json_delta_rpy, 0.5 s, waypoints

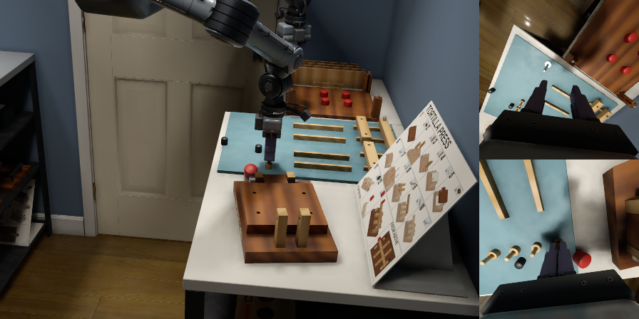R 425 -60 50, 0 0 -100, 19 -98 0, 7. L 399 329 201, 0 0 -100, 82 57 0, 46. Base. Camera 684 -1498 759, -21 87 -45, 96 26 5

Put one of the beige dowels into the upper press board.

{"right": {"position": {"x": 31.5, "y": -55.9, "z": 59.0}, "rotation": {"roll": 0.1, "pitch": -0.1, "yaw": -1.5}, "grip": 0.00}, "left": {"position": {"x": 0.1, "y": -0.4, "z": 0.0}}, "base": {"forward": 0.1, "left": -0.1, "turn_left": 0.0}}
